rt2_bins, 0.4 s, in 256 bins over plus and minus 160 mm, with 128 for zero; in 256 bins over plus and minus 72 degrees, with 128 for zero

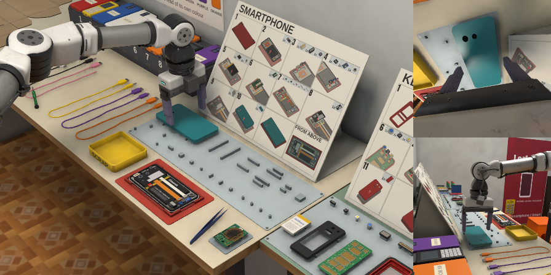R 914 13 45, 2 -2 -100, 96 -27 2, 91. Camera -232 -897 949, 67 49 -56, 57 -82 -5

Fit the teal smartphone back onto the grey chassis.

0 129 129 117 129 129 128 43
